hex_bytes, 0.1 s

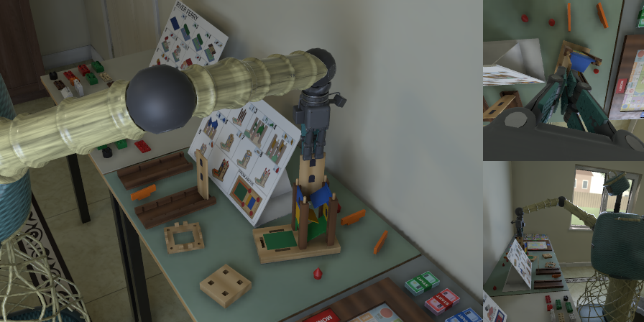R 160 868 1245, 1 100 0, 17 0 -98, 4. Base. Camera 1140, -1 58 81, 100 2 0

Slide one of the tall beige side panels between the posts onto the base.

7FE7FE8D5800800800FFF800800800
